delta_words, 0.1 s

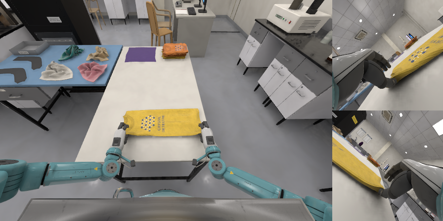R 193 605 334, -1 71 71, -2 -71 71, 37, tips 15 21 124, 21 73 125, 4 73 125. L -217 604 326, -1 71 70, 1 70 -71, 37, tips 15 -21 124, 21 -73 125, 4 -73 125. Base. Head 0 52. Camera 1447, 0 79 62, 100 0 0

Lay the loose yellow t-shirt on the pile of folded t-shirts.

R up 8 near 22 tipleft 1 close 1t500499500i500500500m500500500 L right 1 up 7 near 21 ccw 1 close 1t500500500i500500500m500500500 B500500500 E500500
